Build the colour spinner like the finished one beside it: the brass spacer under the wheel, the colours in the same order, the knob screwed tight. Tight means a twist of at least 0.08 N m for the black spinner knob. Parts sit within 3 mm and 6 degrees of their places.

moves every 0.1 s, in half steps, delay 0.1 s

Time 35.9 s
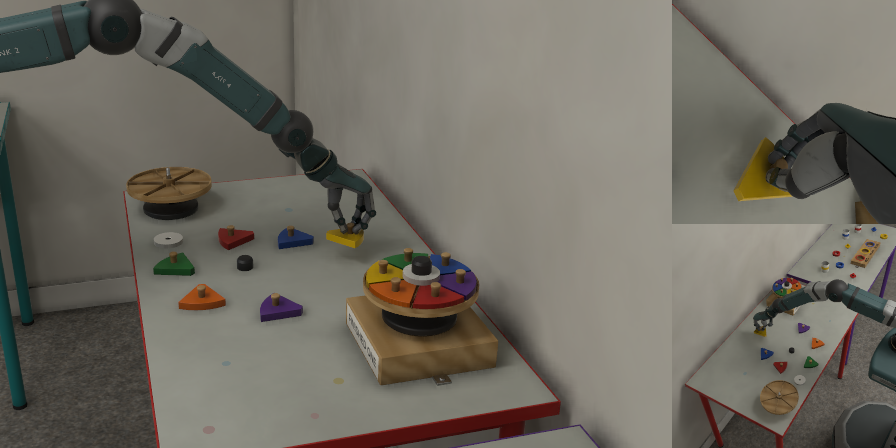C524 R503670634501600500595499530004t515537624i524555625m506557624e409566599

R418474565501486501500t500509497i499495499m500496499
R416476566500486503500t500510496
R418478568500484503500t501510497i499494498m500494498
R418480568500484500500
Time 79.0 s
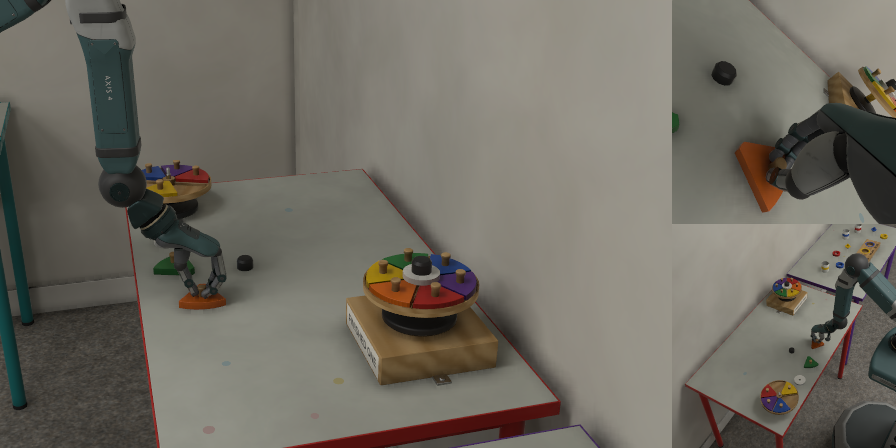C524 R439681587500600500600500508005t515537623i523558625m506555624e402540580

R493464533500490500500
R490460552500486500500
R486460571500482500500
R482462586500478500500
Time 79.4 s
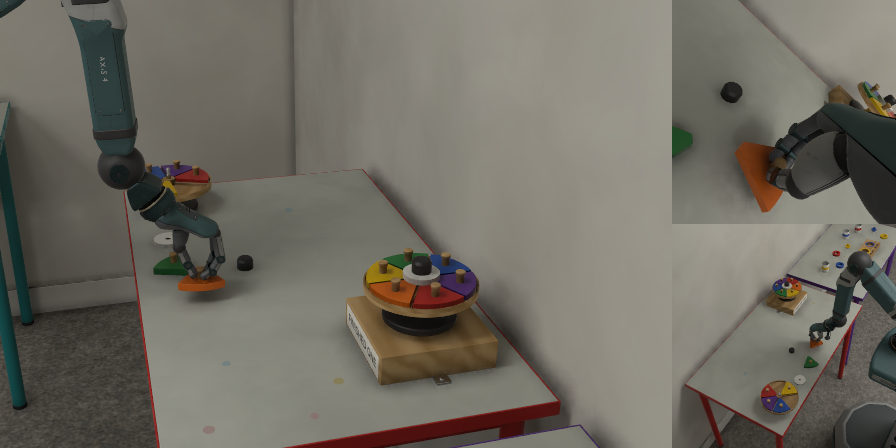C524 R438674593500600500599500514005t515537623i523558625m506555624e397534584

R480464596500476500500
R479468600500474500500t500507498
R479470603500474500500t500509497i499495498m500497499
R479472606503476500500t500510497i499494498
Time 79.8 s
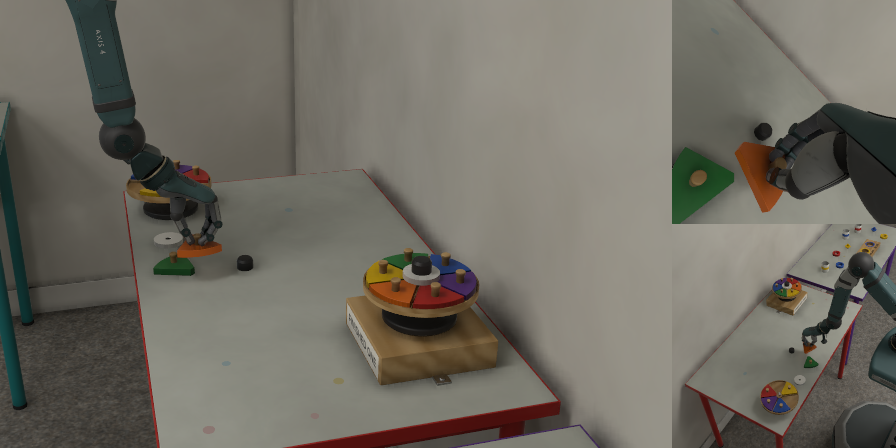C524 R435666612500600500595500531005t515537623i523558625m506555624e389528593

R476474606503476500500m500496499
R477476605501476499500
R477478605501476499500t500509497
R477480605501478501500
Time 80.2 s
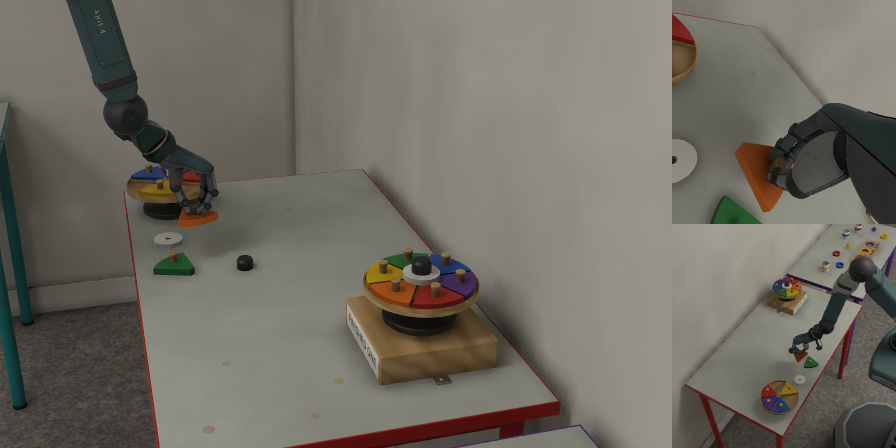C524 R430660636501600500587499550004t515538623i524558625m506555625e380524605

R476482606501478501500
R476482606503478500500
R476486606501480499500
R477490602501482501500
